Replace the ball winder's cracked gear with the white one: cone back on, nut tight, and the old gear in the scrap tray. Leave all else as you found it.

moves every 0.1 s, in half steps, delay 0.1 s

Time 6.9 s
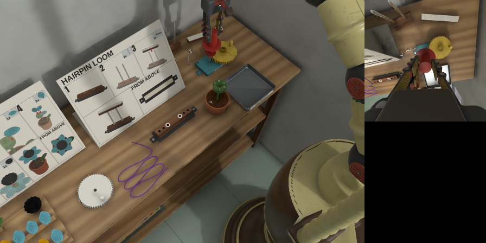C561 R533733478500600500586500550033e582613398

hold
hold
hold
hold
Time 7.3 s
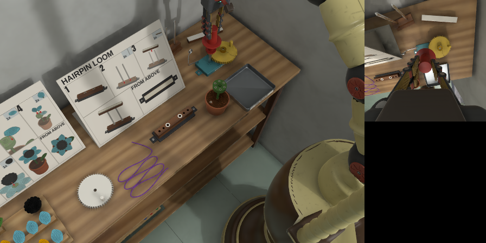C561 R533731479500600500586500550033e582613398

hold
hold
R503494497
hold
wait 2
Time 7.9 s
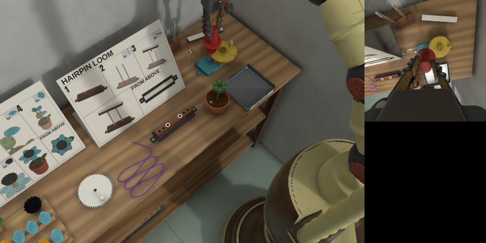C561 R533731478500600500586500550033e582613397

hold
R532496504
R564496508
R592496513
R606500515
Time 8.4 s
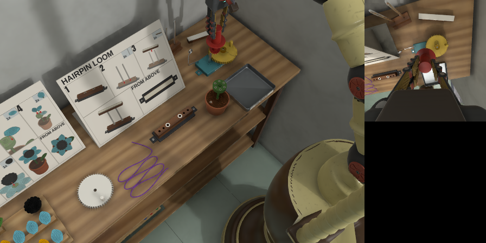C561 R539731479500600500586500550033e585612397

R610506514
R610514514
R608522515
R604532514
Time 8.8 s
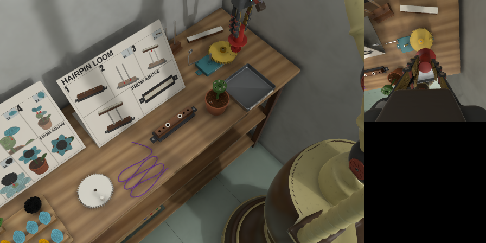C561 R565734483500600500586500550033e598609399

R594548514
R578560510
R550564505
R524556502
